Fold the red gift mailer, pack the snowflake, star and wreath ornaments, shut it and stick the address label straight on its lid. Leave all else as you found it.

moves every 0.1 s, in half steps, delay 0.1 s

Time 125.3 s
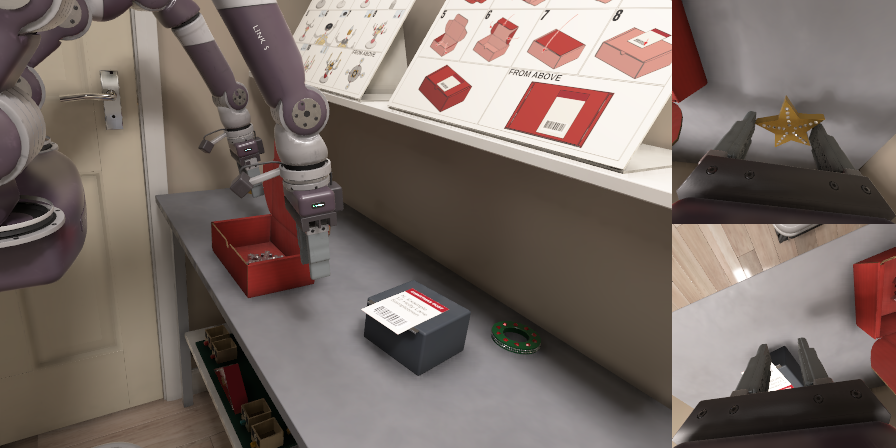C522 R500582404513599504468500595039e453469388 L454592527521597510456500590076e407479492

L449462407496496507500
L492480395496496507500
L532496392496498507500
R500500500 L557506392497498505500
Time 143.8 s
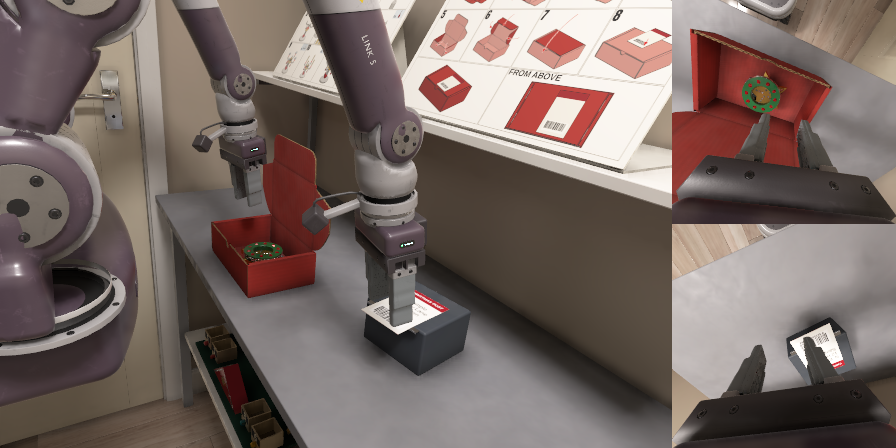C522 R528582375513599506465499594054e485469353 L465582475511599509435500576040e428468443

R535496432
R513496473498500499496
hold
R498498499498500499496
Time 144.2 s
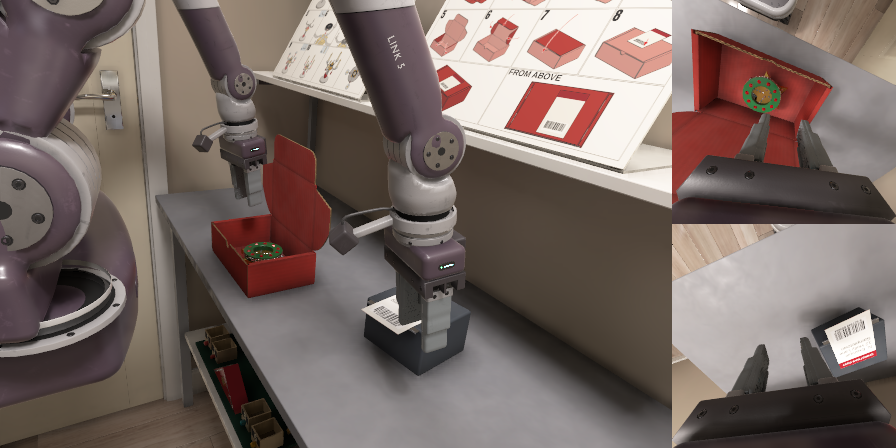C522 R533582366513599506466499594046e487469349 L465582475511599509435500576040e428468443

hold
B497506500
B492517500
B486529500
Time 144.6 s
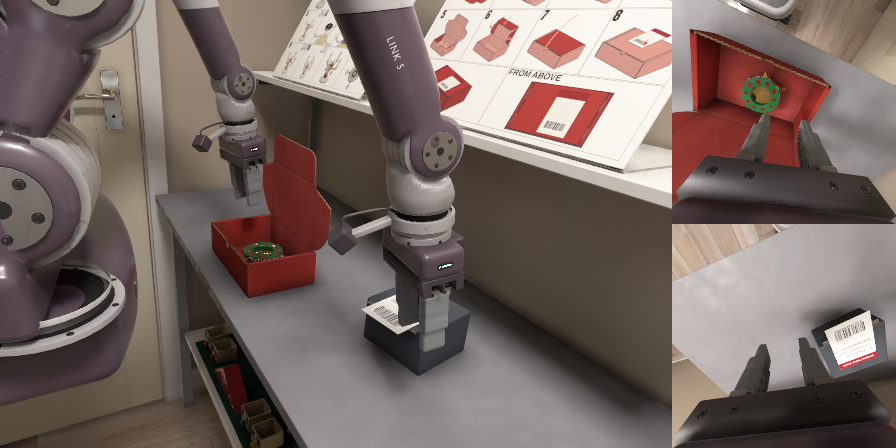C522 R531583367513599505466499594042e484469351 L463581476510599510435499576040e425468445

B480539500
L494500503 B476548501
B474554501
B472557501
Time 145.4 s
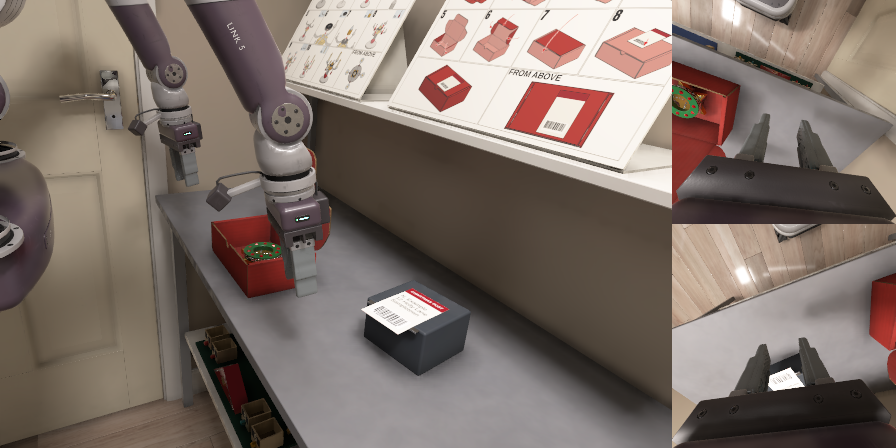C522 R490582395514599505466500594042e445469377 L422582503511599509435500576040e386468471

B486529501
B492517500
hold
hold
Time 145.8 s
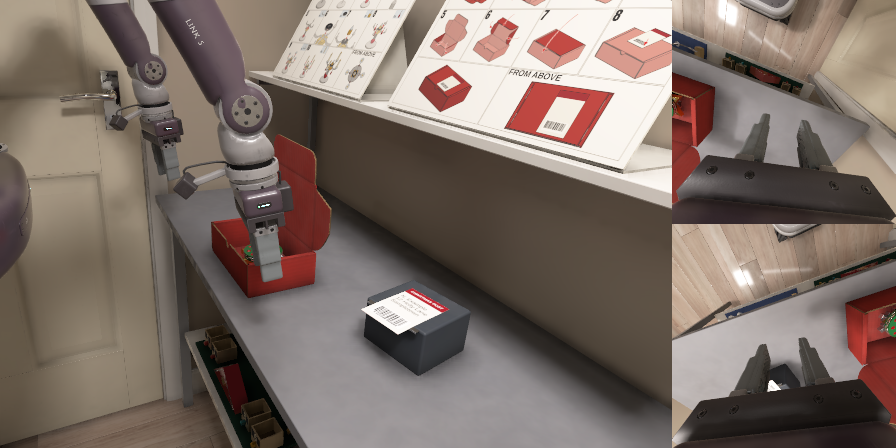C522 R482582400514599505465500594042e438469382 L414582509511599509435500576040e379468476

hold
hold
hold
hold
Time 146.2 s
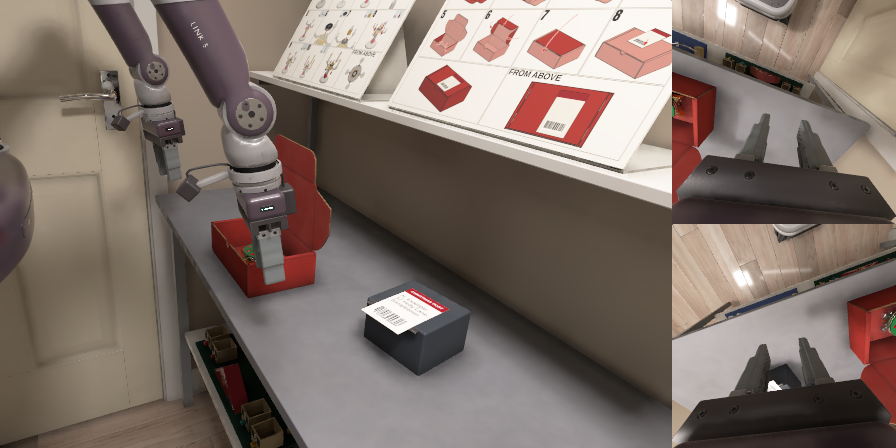C522 R483582400514599505465500594042e437469382 L415582508511599509435500576040e378468476

hold
hold
R567476521513500466500 L568478549523500472495
R634448544524500431500 L635452602548502442500
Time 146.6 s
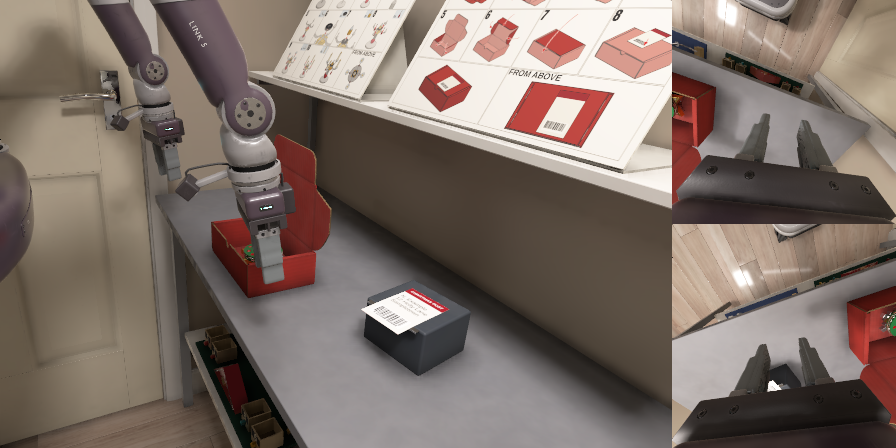C522 R488580401522597508465500594042e437469382 L420580512518597516435500576035e379469476

R659412557531500412500 L649414618561502427500
R652380557535500405500 L631382609566500423500
R625358543534500406500 L605358585563500424500
R591358535533496417500 L576360561556504433500
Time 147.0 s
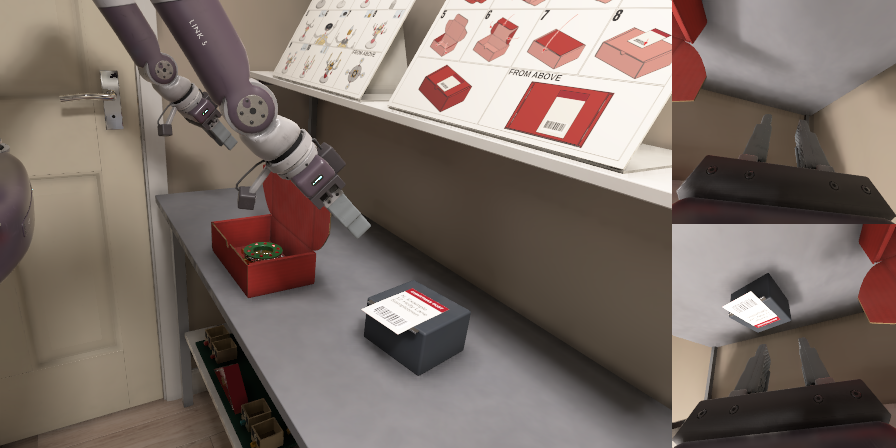C522 R520558413575560527466500594042e436470381 L449558535561560552435500576035e379470476

R539410539526474448500e501506498 L552416519534528462500e499502518
R497470549519448476500e529518478 L535484479515554495500e501502519
R474504552515434490500e524512484 L526520460505566512500e500508539
R467512552512430495500e550530474 L521526457503568518500e498504527
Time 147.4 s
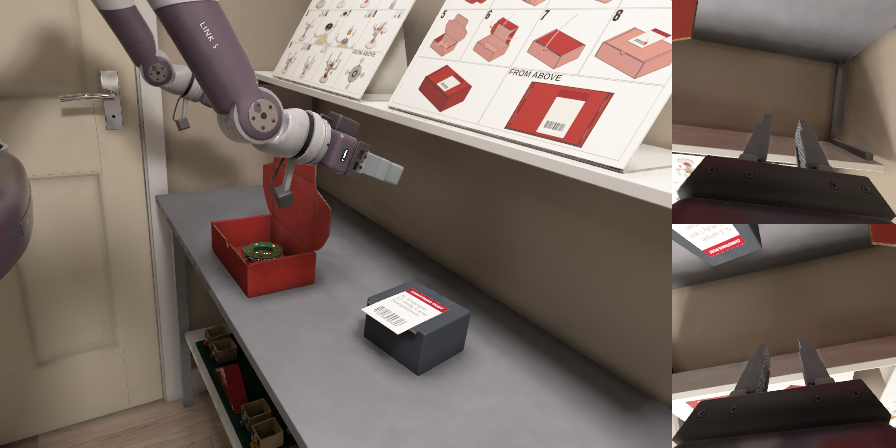C522 R523548422574535558439497579042e440473378 L458550534582545537462494592035e379471480

R464512549512428495500 L516526456503568518500
R462512545514430496500 L515526458502568517500
R460512544511430497500 L514528457501568519500
R460512544511430497500 L511528458502568520500
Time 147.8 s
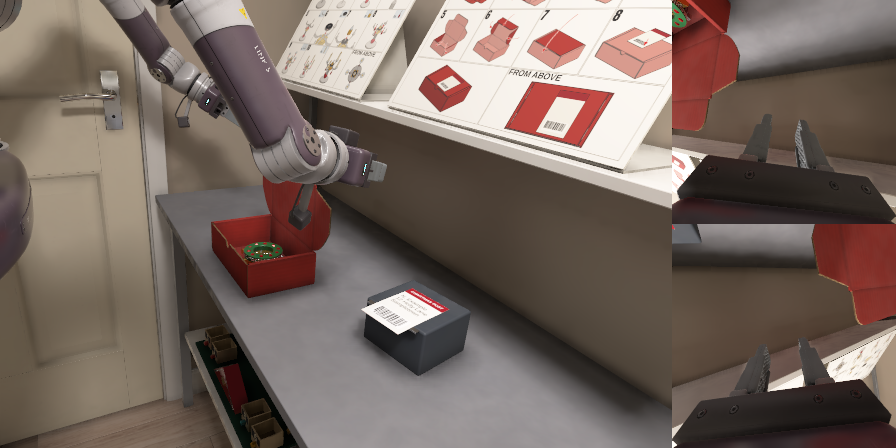C522 R516550433537528589408494540042e452481374 L462555525583556497511490599035e381475489

R461510539511430497500 L508526458502568520500
R460510537512430495500 L507526460502568520500
R461510535512432495500 L506526462503568518500
R461512535512432495500 L505526464503568518500
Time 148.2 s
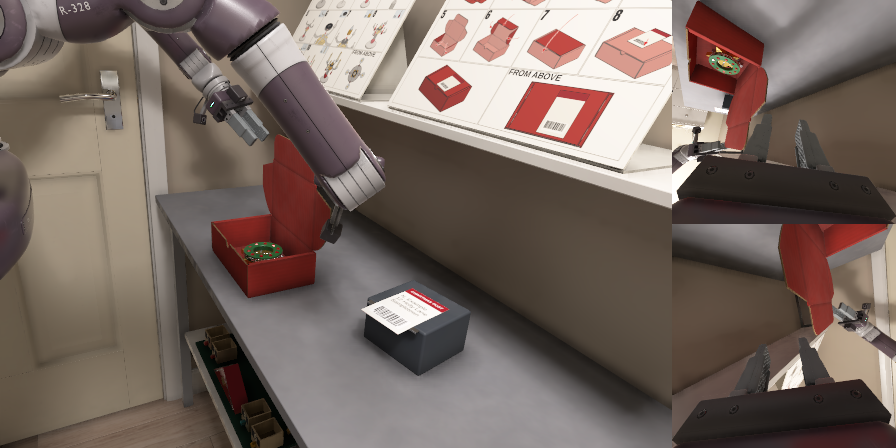C522 R509552441490520598401496491042e463496376 L464561517563567462558492581035e389484496

R460512532511432497500 L505526464503568518500
R463512527511436497500 L502524469502562517500
R475506515508460498500 L499514481500538512500
R485502505
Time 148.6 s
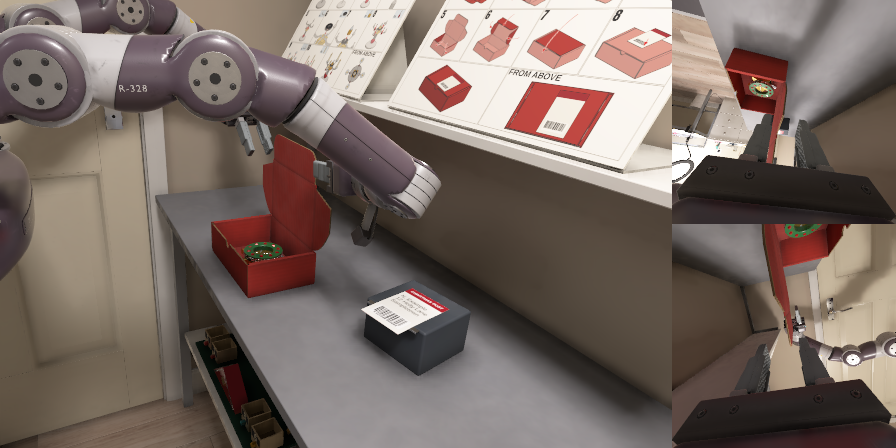C522 R503555447451514586413500451042e471516383 L466566511534574442586500551035e399499499

L496496495
hold
hold
hold
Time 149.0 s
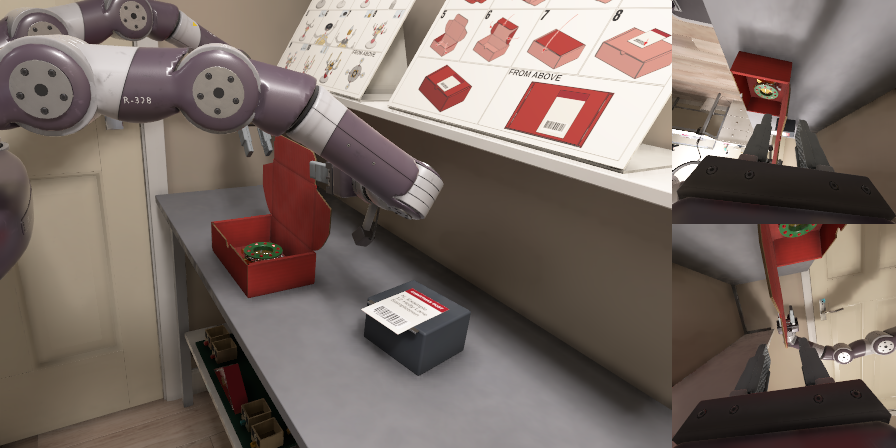C522 R502554447451514586413500450042e471517383 L465566510533574442586500550035e399499499

R499500502 L500500500
L500500500
R497498501
hold
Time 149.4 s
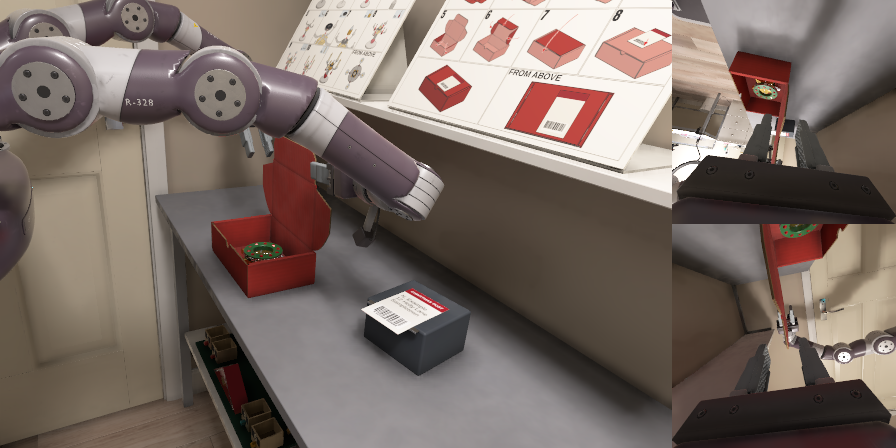C522 R502555448451514586413500450042e471517383 L466566511533574442586500550035e399500499

hold
hold
R486500520
R476504541499500502500
R470506552
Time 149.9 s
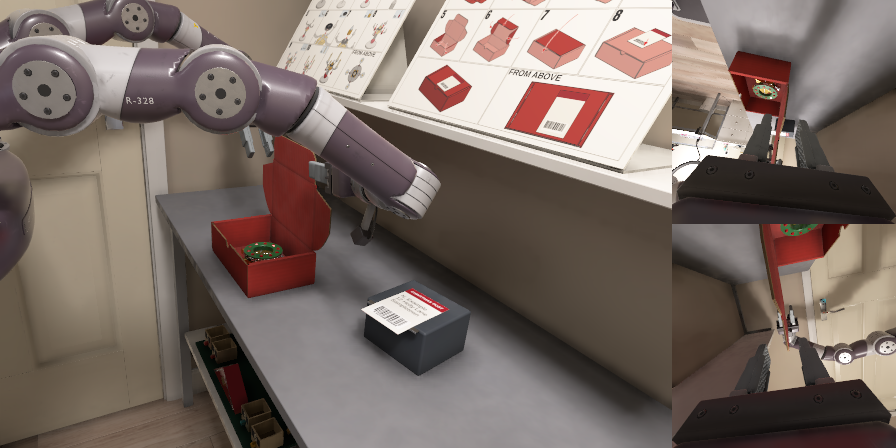C522 R500555452451514586413500450042e470516386 L466566511533574442586500550035e399500499

R470506547500500500460
R482502527
R493500508
hold
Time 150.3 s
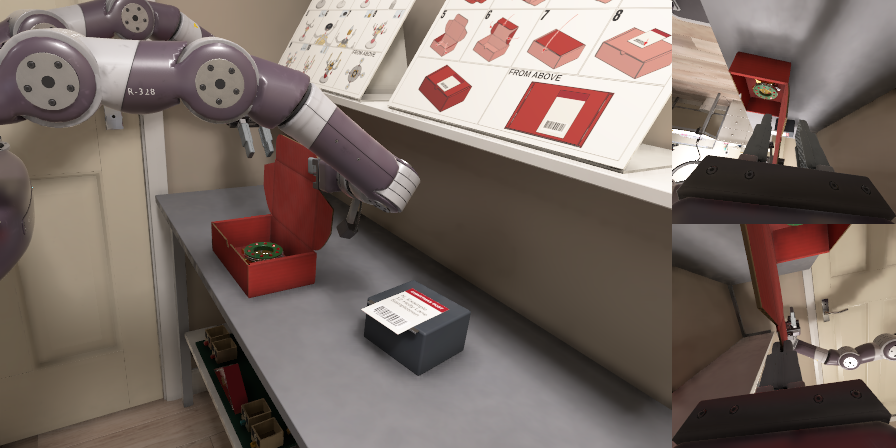C522 R496556459450513586413499450002e468515389 L466566511533574442586500550035e399500499

hold
hold
R495500497500500496500
R486502492512500475500
R478504487526500452500
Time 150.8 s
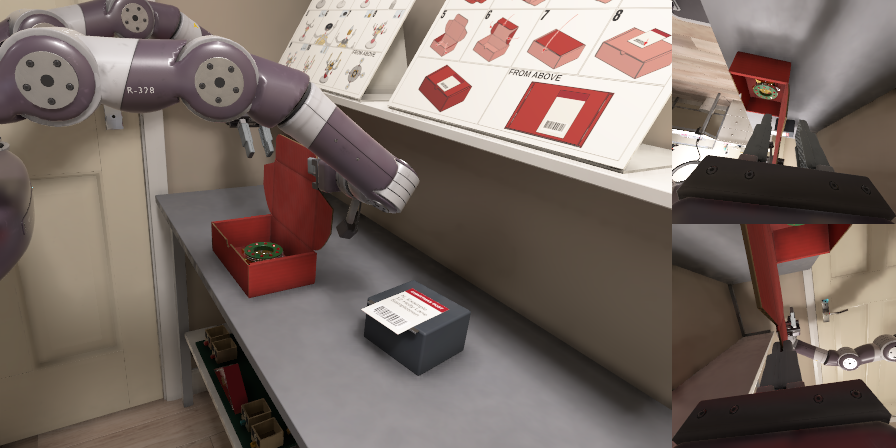C522 R496556458451513586413503450002e468515389 L466566511533574442586500550035e399500499

R471508483537500433500
R469514482544500421500
R469518482548500415500
R471524483549498413500
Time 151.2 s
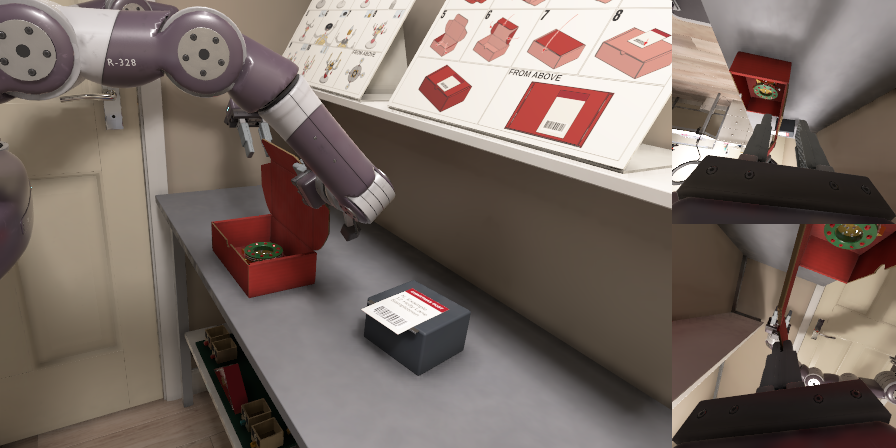C522 R490558455458511590428557459002e465508387 L465566511533574442586500550035e400500499

R476528486549498413500
R478530490548498415500
R480532491548498415500
R485534494548498415500
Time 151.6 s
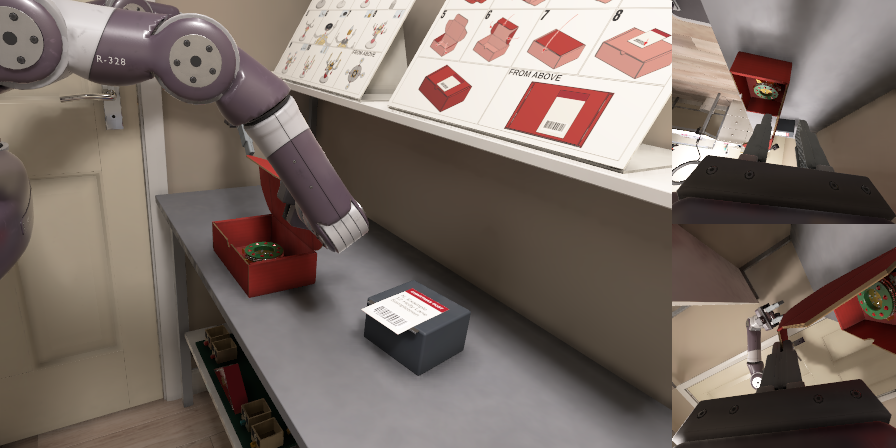C522 R485563452463503593480597489002e464509385 L466566511533574442586500550035e400500499

R495534497549500413500
R502534501550500411500e511560504
R509530505549500413500e514562508 Le499506502
R513528510548502415500
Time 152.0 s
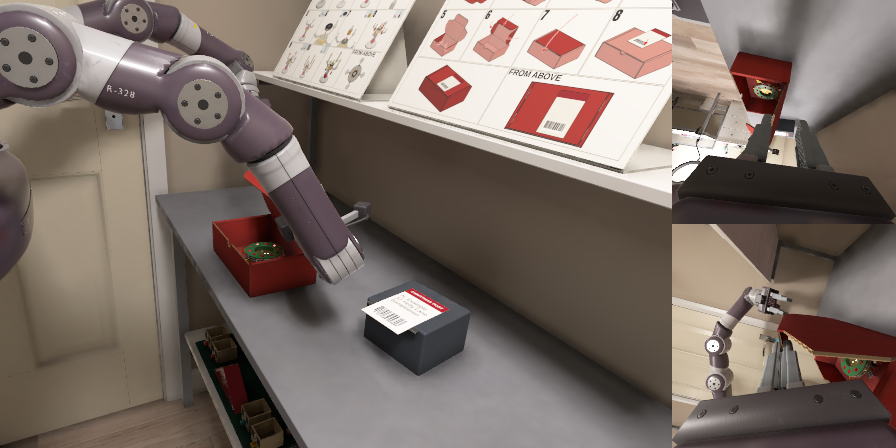C522 R484569452460492591543586526002e465520386 L466566511534574442586500550035e400500499

R516524512545502420500
R515520511541502431500 L498498499
R508512507522504462500
R499506502501504498500
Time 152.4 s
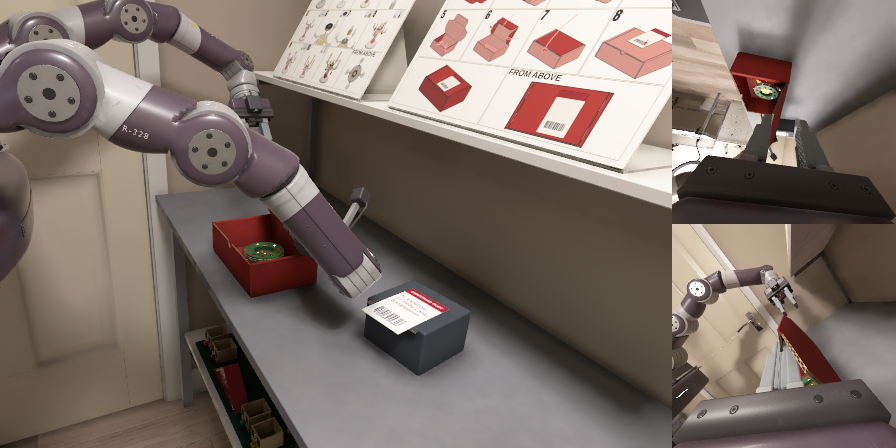C522 R488573454454487588578541547002e467533387 L466566511534574442586500550035e399500499

R495496497475502543500
R493488496452500581500
R493478496441498600500
R495474497440498602500
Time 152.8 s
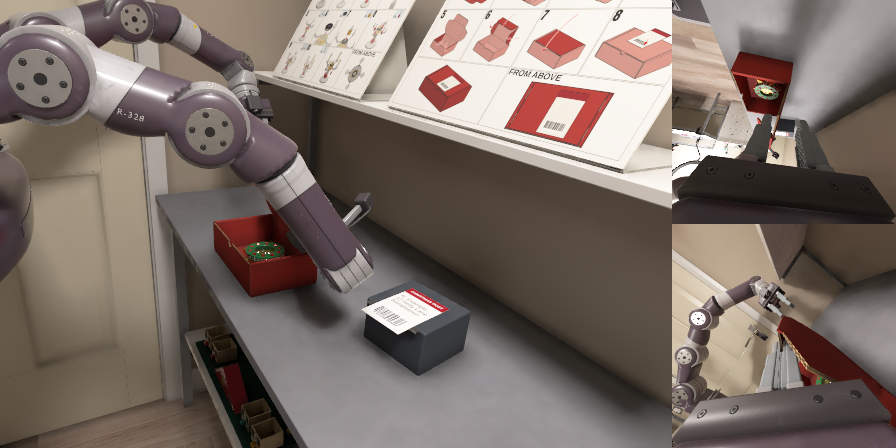C522 R487569453461491592549583528002e466524386 L466566511533574442586500550035e400501499

R498472499441498600500
R502472501445498593533
R500484500466498559500
R500492500
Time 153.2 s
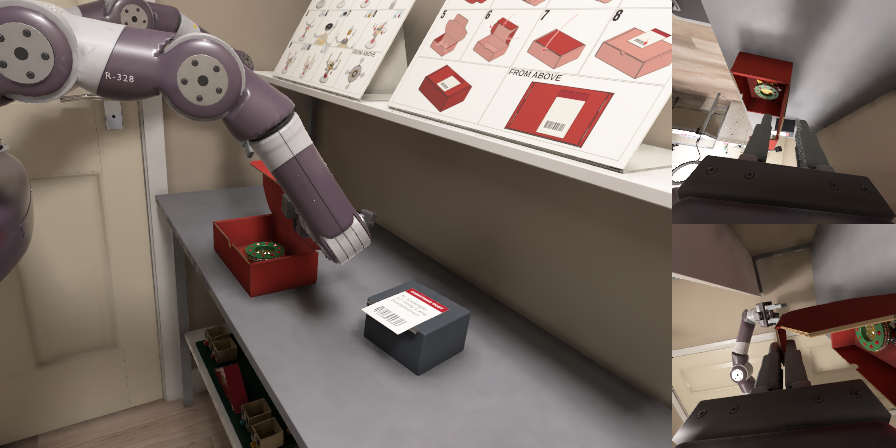C522 R487565454463502593491599494035e465513386 L466566511533574442586500550035e399501499

hold
R501496491499500502500
R520496454491504507500
R539496421479508516500
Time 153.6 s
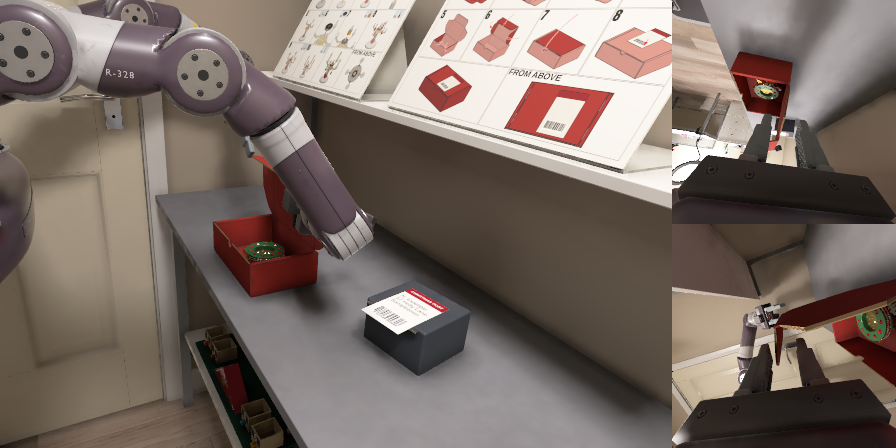C522 R488564452463502593488599493035e465513386 L466566511534574442586500550035e399500499

R547498432457516533500
R544502465438526547500
R539504486426530554500
R536504491423532557500
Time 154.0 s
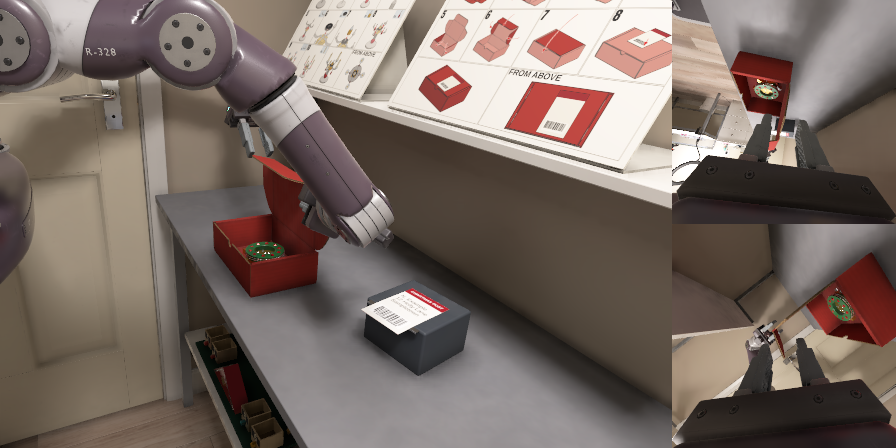C522 R498565440473526593459584464035e465505378 L466566511533574442586500550035e399500499

R535504492423532557500
R532504489424532558500
R530504488425532556500
R526502487428530551500
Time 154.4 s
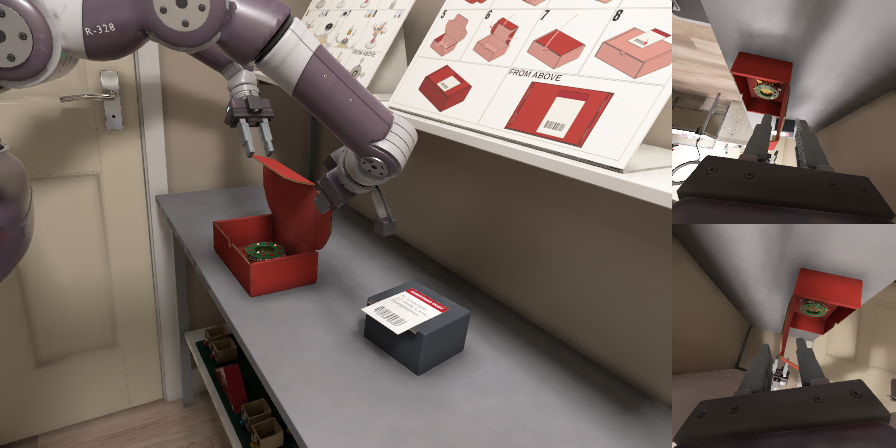C522 R505566438473562573423531445035e463496381 L466566511533574442586500550035e399500499

R514500492453518533500
R502500497481508512500
hold
hold
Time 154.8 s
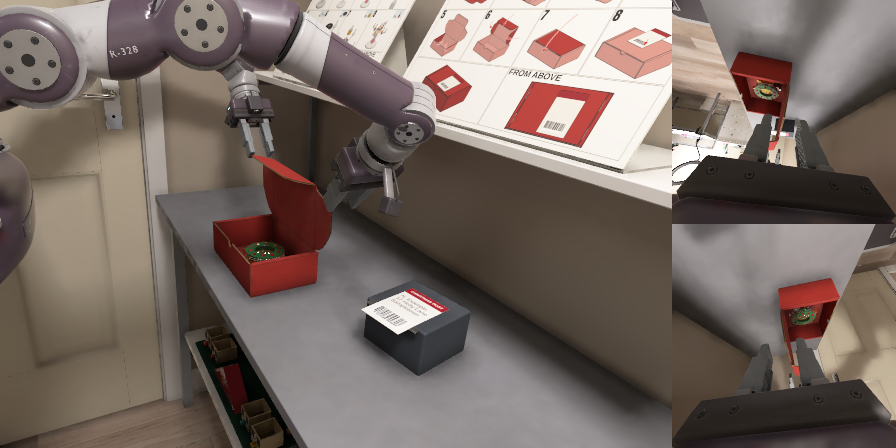C522 R508566437467575558413500451035e465500385 L466566511533574442586500550035e399500499

hold
hold
hold
hold
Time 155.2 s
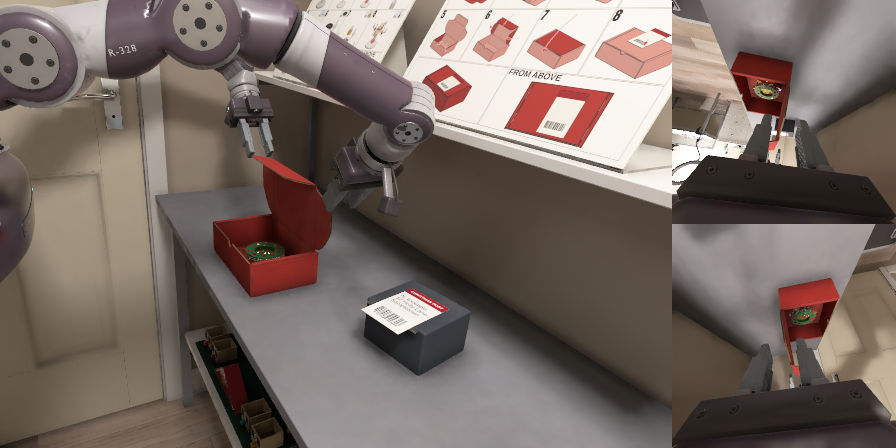C522 R508566437467575558413500450035e465500385 L466566511533574442586500550035e399500499

hold
R492508509501498498500 L503510490501500498500
R488520521 L510522483502500497500
R487526527501498498500 L514528480
R486528524 L512528479501500498500
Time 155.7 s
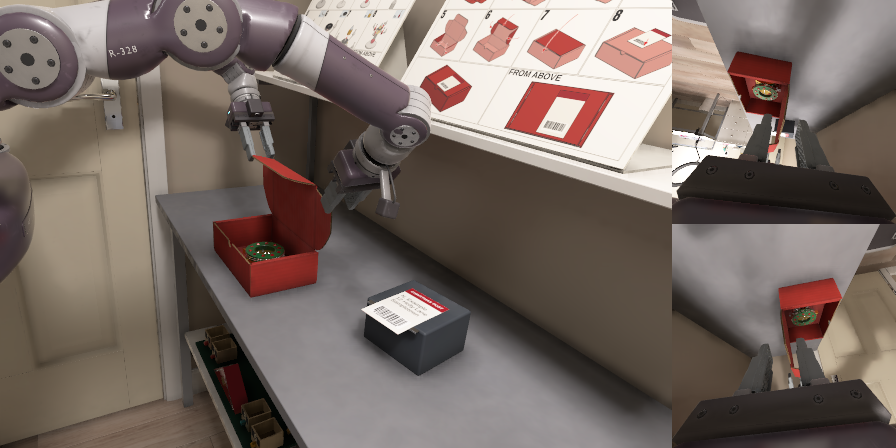C522 R507569440467575558414501449035e465502388 L467569509534574442586499550035e401501498

R484528523 L510528478
R485526521 L510524478
R490514513 L506514485
R496504502501500498465 L501504494500498500465
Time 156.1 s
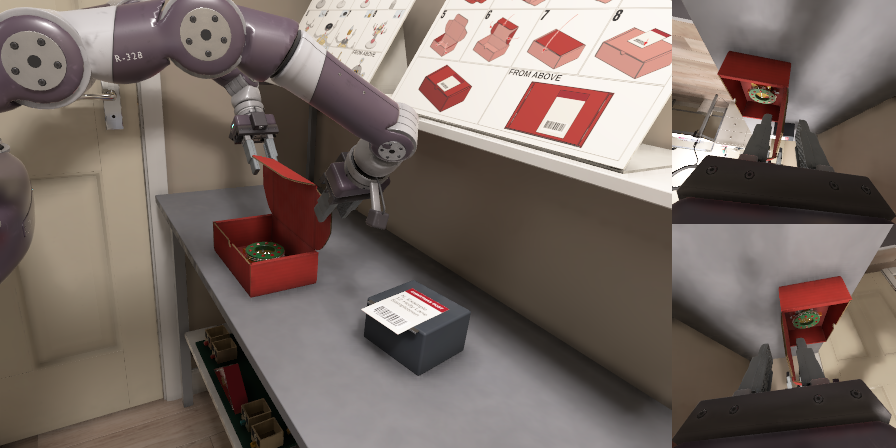C522 R504575445467575558414501449035e465503390 L470575505535574443587498550035e403503497

L497498498
hold
hold
R497498498502506501500 L497498498500494500500
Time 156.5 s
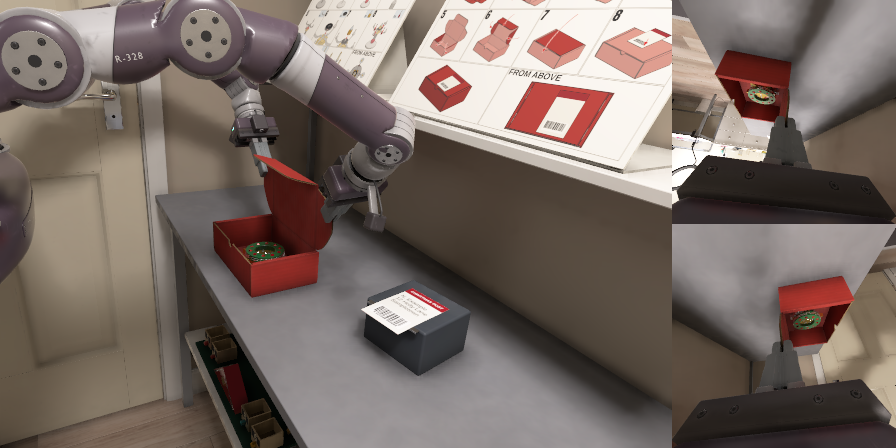C522 R504575445467575558414502449002e465503390 L470576504535574443586498551002e403503497

R485498498503540499500 L490498489500464500500
R471498494504578500500 L478500478499430497500
R456498495504594500500 L472500465499410497500
R454498499505594499500 L474500461498406499500
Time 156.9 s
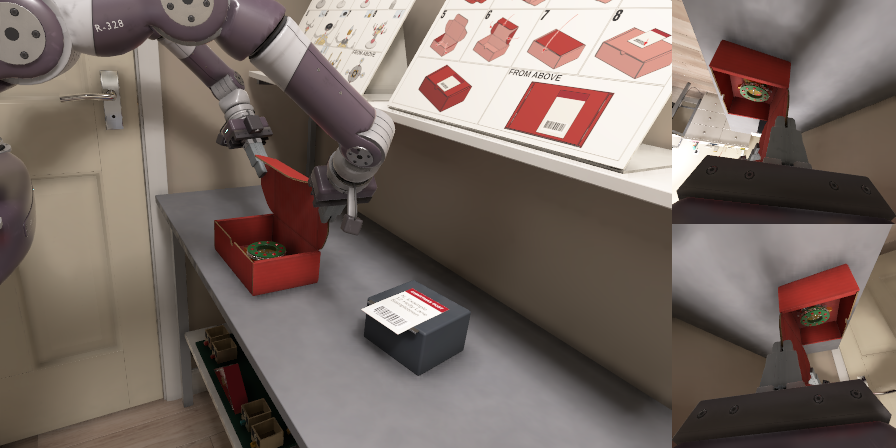C522 R501576444492573568401503485002e454486387 L468576502555573459563496578002e395486489

R459500503504584500500 L478504462498416499500
R465504508504568500500 L485508466499430497500
R469504510505562499500 L488508470499438497500
R472502509506554497500e456500511 L489506471499446495500e492498439
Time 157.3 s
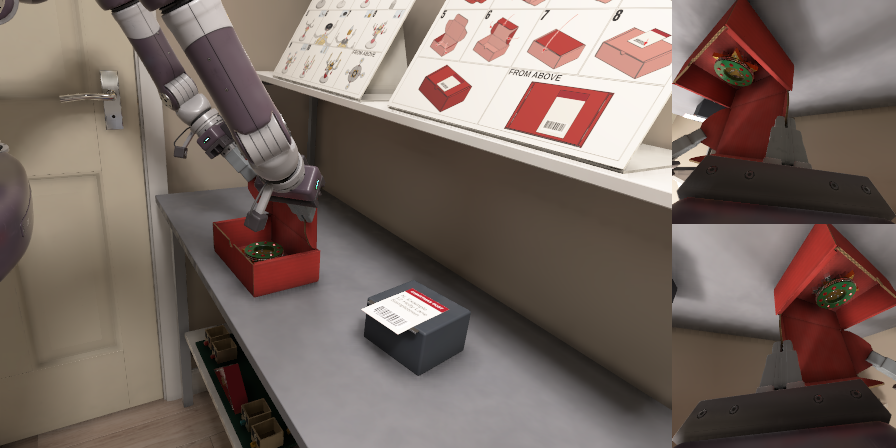C522 R494576444530571564408503540002e441479389 L464576497571571494512496599002e390479477

R475500506508546495500 L492506474500454493500
R479500508509542493500 L497506477500460493500
R480500511510542494500 L496504479501460491500
R476504509513540494500 L493508477500460488500
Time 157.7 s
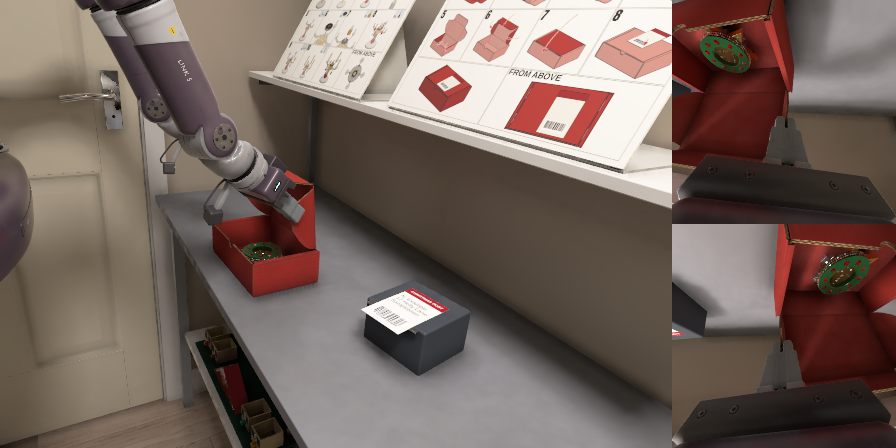C522 R489577445557567548433503574002e427480394 L463577491571566524470498595002e388480463

R467516504525540477500 L486520473507460469500
R460528497536536459500 L476532470518464450500
R462536489539518446500 L469540475527480442500
R467542485534502441500 L469544482532496442500
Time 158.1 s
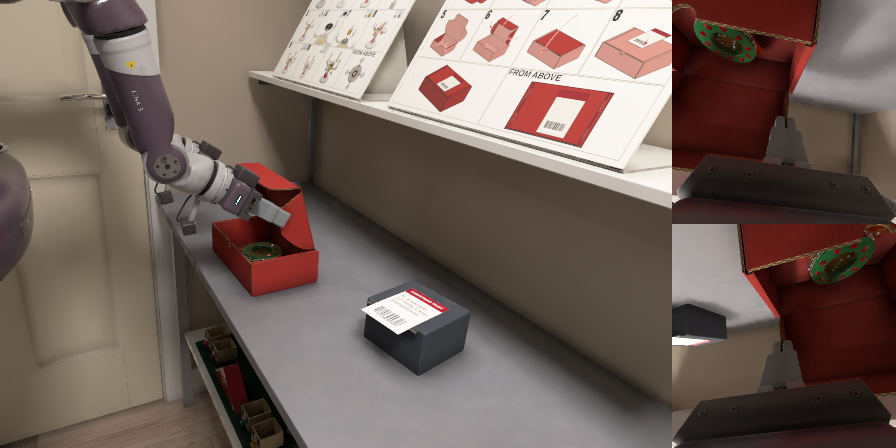C522 R483580445578549540456498590002e423488403 L460580486574548547446502584002e394488455

R474546485531496439500 L473546487535504444500
R476544486527496442500 L475546488533504448514
R483528490517498463500 L480530491520504466500
R490510494506500485500e497544498 Le494544499
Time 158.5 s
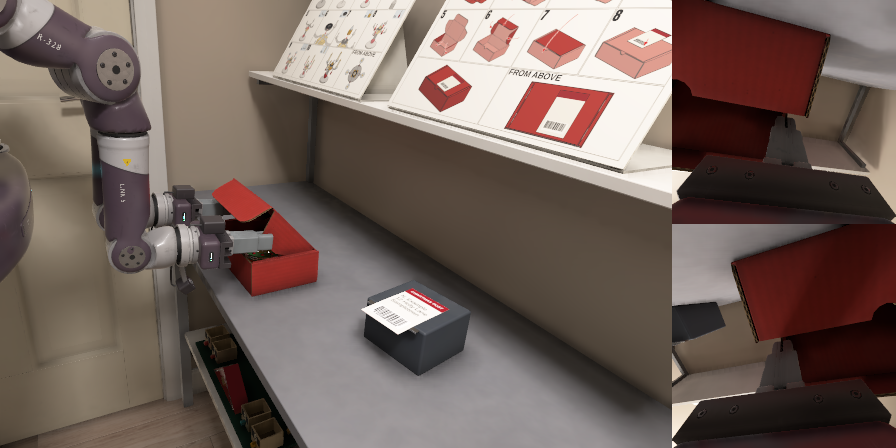C522 R478590443588504546454496589002e424520412 L456590484585503553447504584007e403520452

hold
L490496494
L458496477502502504500
L426492464506510510500
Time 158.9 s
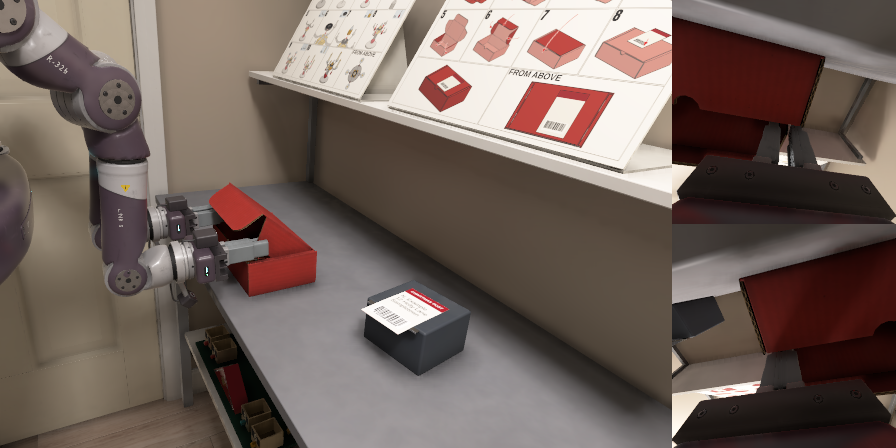C522 R477591442589497546454496588002e424525411 L453591483585497552448504585016e402525451

L429484486511528529500
L452480518512548547484
L472474537512560554500
L484468539515566553500
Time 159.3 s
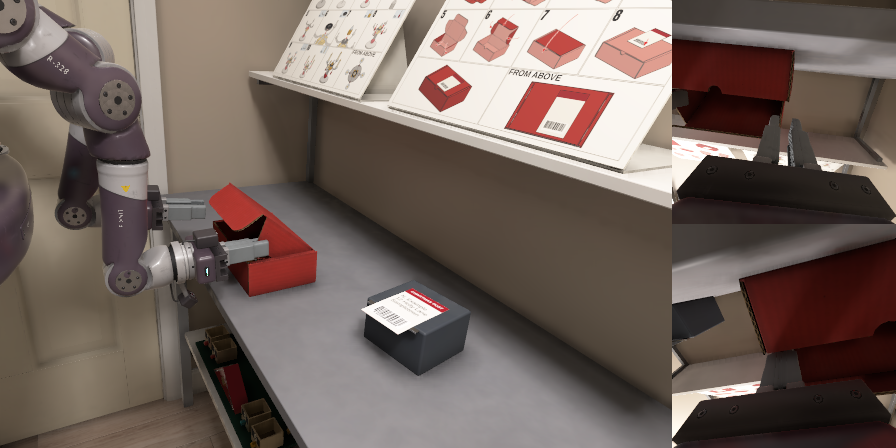C522 R477591442588497547453496588002e424525412 L441589480593513536466489593014e395514462

L514456536520570549500
L545448534519568543500
L567444532519566539500
L575444530518564536500
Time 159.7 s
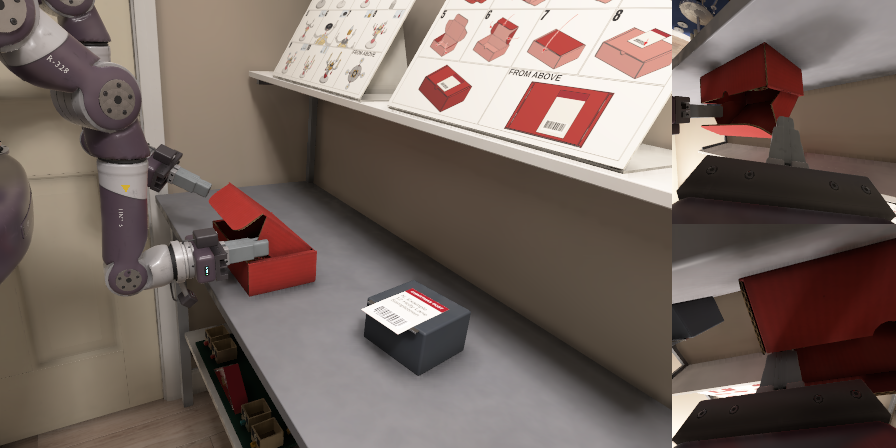C522 R477591442588497547453496588002e424525412 L445579489588547490525474593000e380484481

L581462515514558536500
L586486495508552537500
L587512470505546538500
L584528452502540536500
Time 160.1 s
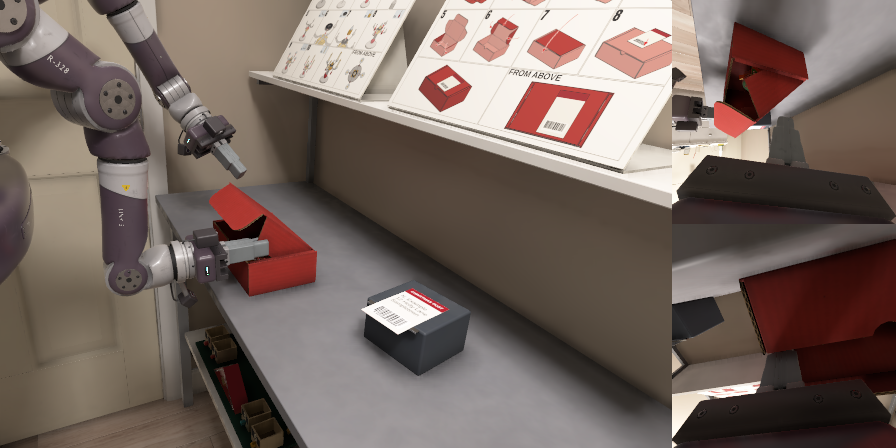C522 R477591442589497546453496588002e424525412 L461573491566567465563477574000e389481483

L583536442500534532500
L575540440501532531500
L544542445500522523500
L514542448500510512500
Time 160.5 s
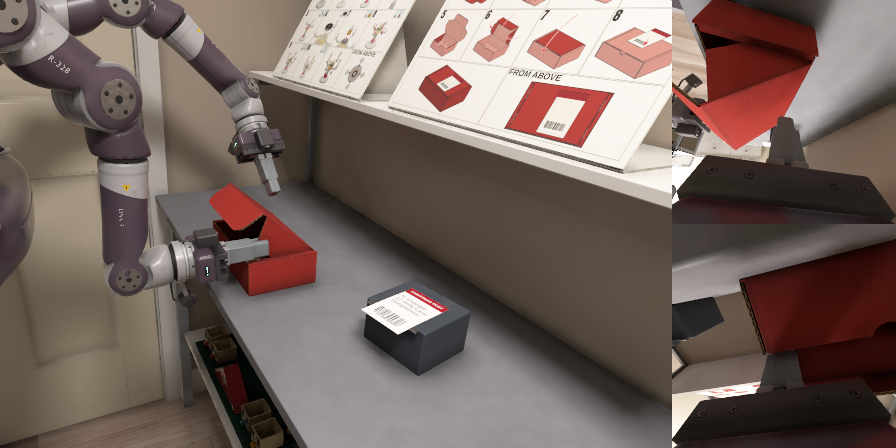C522 R477591442588497547453496588002e424525412 L479580481535580452584495554000e408496481

L495532458499504502500
R497496498503500499514 L489524468
L493512484
hold
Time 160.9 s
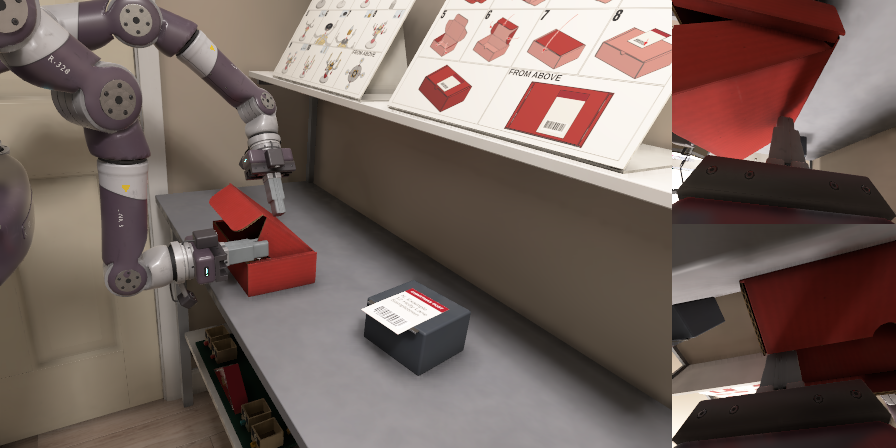C522 R477591442589497546454496589016e423525412 L481588472529582451587499550000e412501477

hold
R497498498
R464498479496496500500
R429494458491490499500e479488504 Le502504501
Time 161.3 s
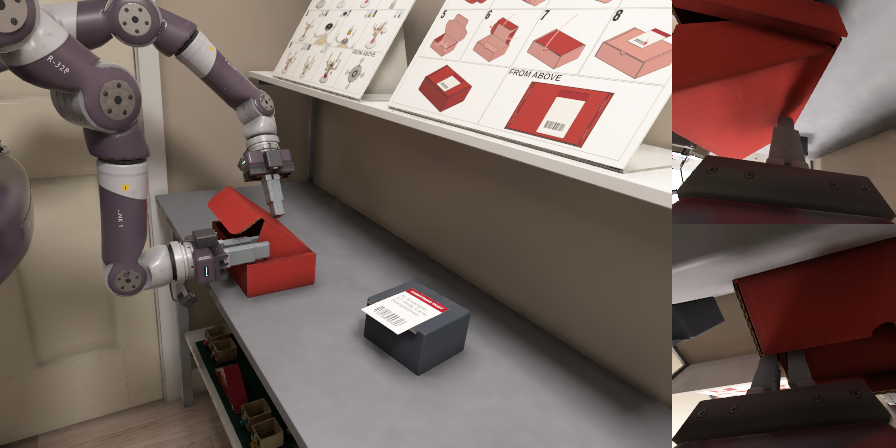C522 R477591442589497546454496588016e423525412 L481588472529582451587499550000e412501477

R431490459480468502500e517474480 L496504495e502506501
R452492474469446505484
R467492485465434508500
R474486494464430507500
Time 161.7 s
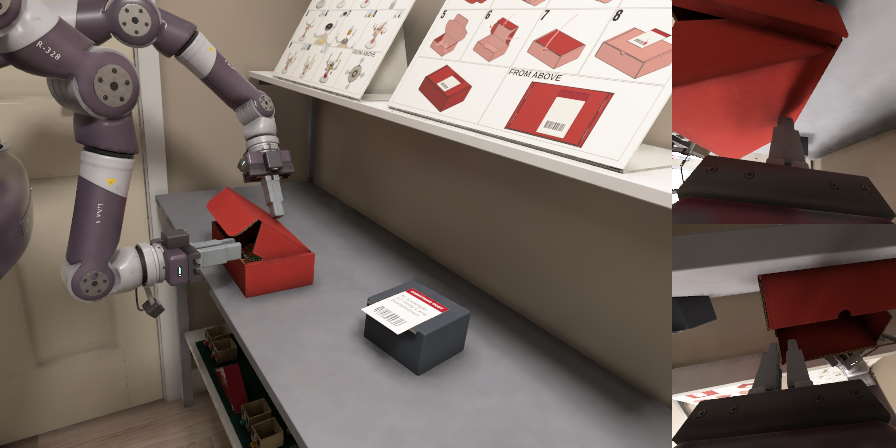C522 R464590435572510568431508572000e433516400 L481588472529582451587499550000e412501477

R470470508459434499500
R461452526456444492500
R461442551458462492500
R468440574467482492500
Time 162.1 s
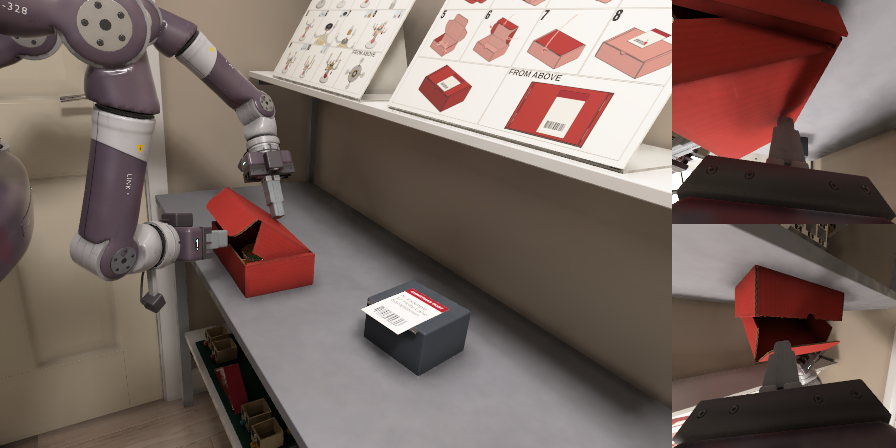C522 R457583438540533586409525532000e433492389 L481588472529582451587499550000e412501477

R476448581480496495500
R484460574491502499500
R492476549
R496488519499502502500
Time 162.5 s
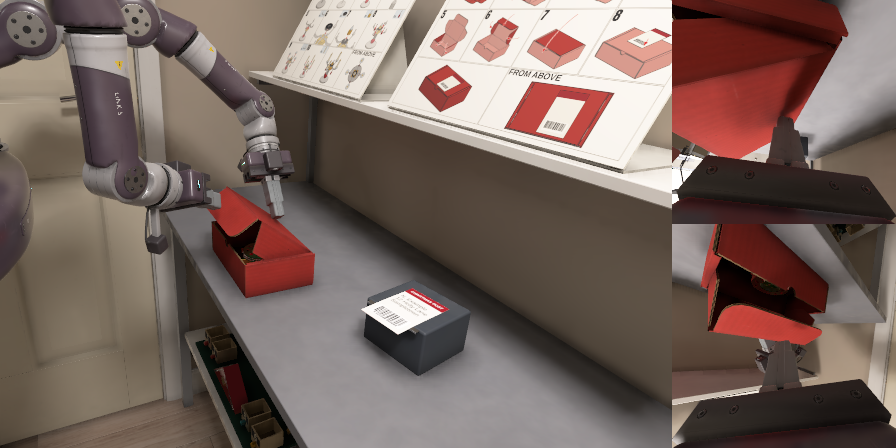C522 R453574452538543582409531526000e422482395 L481588472529582451587499550000e412501477

R499494502
hold
hold
hold
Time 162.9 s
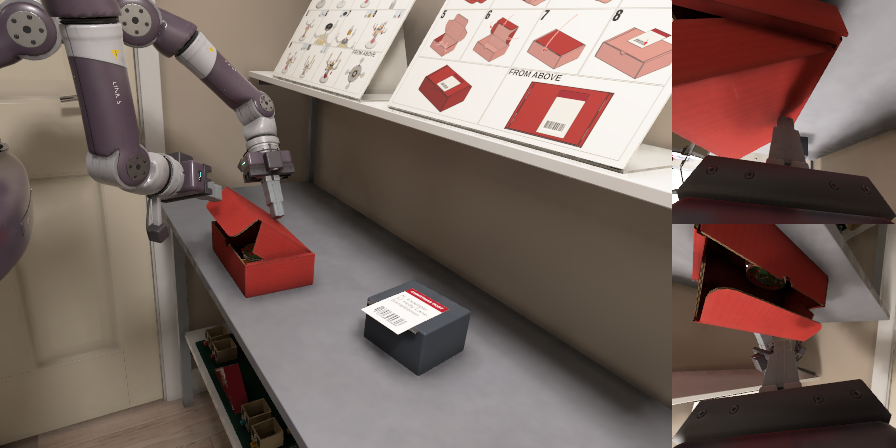C522 R453573455538544581409530527000e420481396 L481588472529582451587499550000e412501477

R505528503501502498500 L498502499499502502500
R510554506501506498500 L500500500499506502500
R513556505 L500502500
R513542505
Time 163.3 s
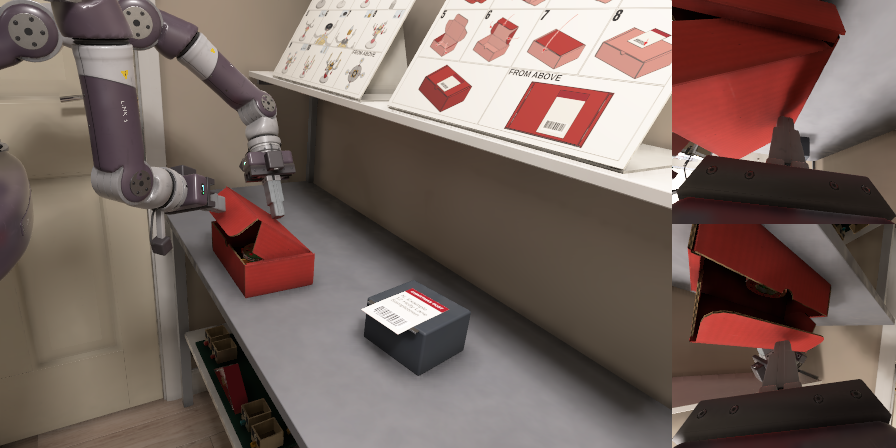C522 R455581456541543581409531529000e424489401 L481588472527582450588500547000e413502478

R514530504 L497502498
R516526505 L497502498
R515522506 L497502498
R513520505 L495502497
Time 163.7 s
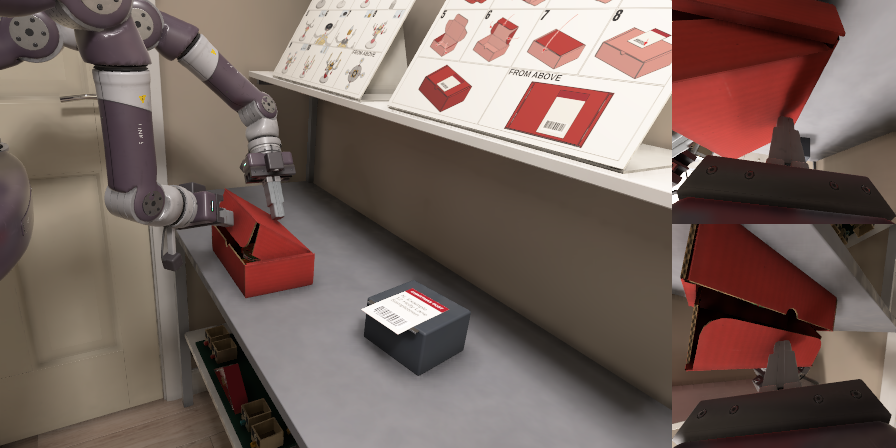C522 R458587458541543581409531529000e428495403 L481589472527582450588500547000e413503478

R506520501 L495504497
R498522499 L493506496
R495526497 L493508496
R491524495 L493508496
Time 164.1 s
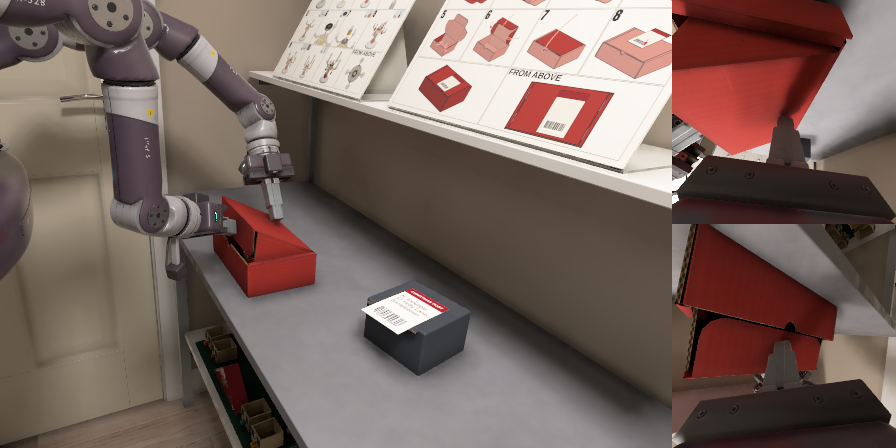C522 R458591458541543581409531529000e429498404 L480590471527582450588500547000e413502477

R479498481 L493510496
R472470460 L493510496
R489460428 L491514495
R512466400 L491518495
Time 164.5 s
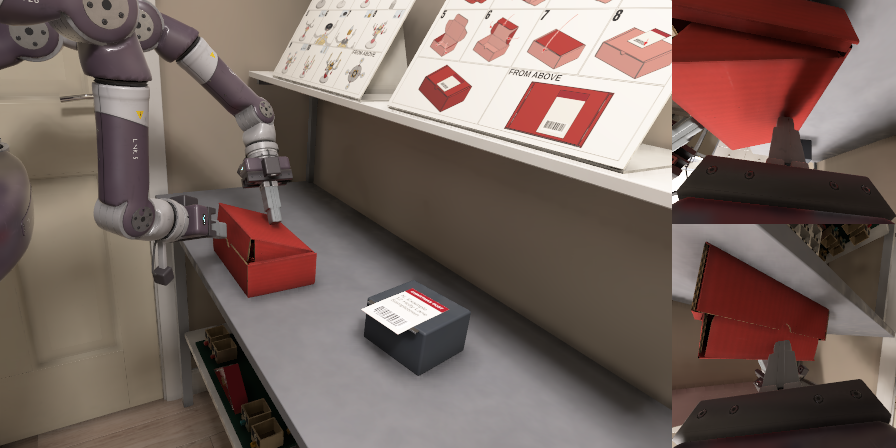C522 R455589449541544580410531529000e429495400 L479592471527582449588500547000e413503477

R527470386498500499500 L493520496
R536474384497500494534 L495518497
R552480391492502479500 L495516497
R570488400485502463500 L497516498
